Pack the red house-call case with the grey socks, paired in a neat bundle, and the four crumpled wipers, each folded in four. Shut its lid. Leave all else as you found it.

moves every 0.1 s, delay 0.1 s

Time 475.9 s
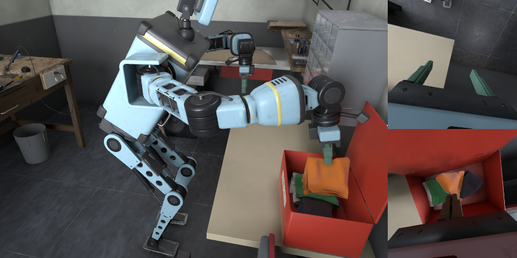C529 R596619414523597495478500402003e508581416 L565634595505600499522500597090e549587671

hold
hold
hold
hold
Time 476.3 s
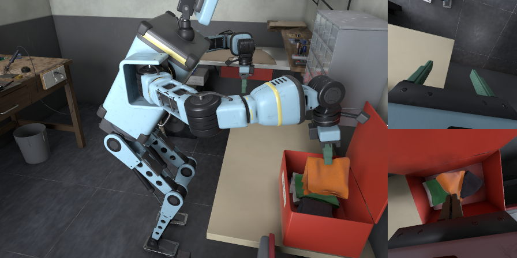C529 R596619414523597495478500402003e508581416 L565634595505600499522500597090e549587671

hold
hold
hold
hold
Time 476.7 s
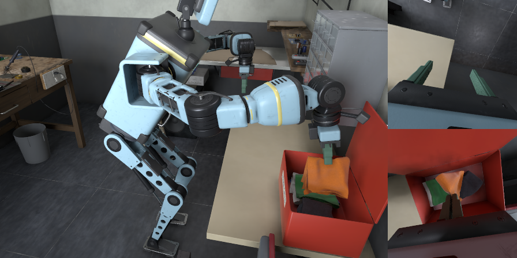C529 R596619414523597495478500402003e508581416 L565634595505600499522500597090e549587671

hold
hold
hold
hold
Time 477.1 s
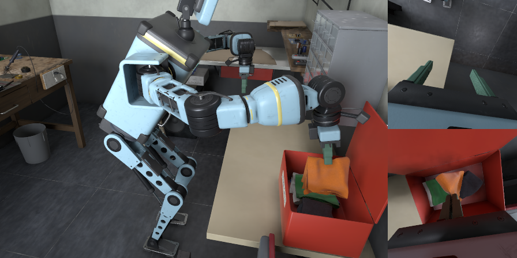C529 R596619414523597495478500402003e508581416 L565634595505600499522500597090e549587671

hold
R499503497497500501500
R498505494495501501500
R498508492492501501500
R497511491491501502500
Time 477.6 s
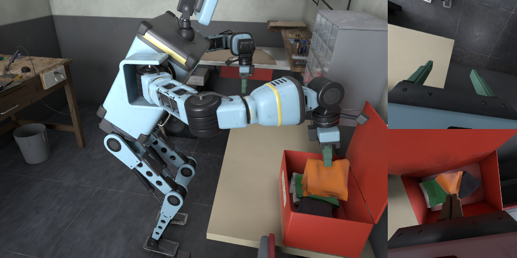C529 R595621412522597488477493403003e508581416 L565634595505600499522500597090e549587671

R497514492491501502500
R498516495492501502500
R500515502494501501500
R502513510497500501500
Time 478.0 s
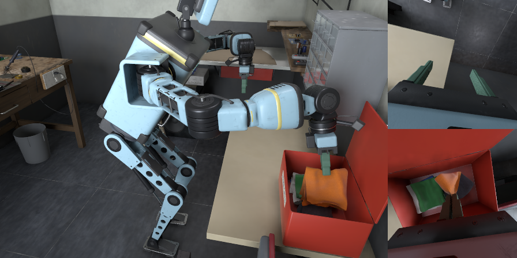C529 R595627410519595477476482405003e508583416 L565634595505600499522500597090e549587671

R503509516
R504506519502500500500
R504506521505500500500e504500503
R504507521507499500500
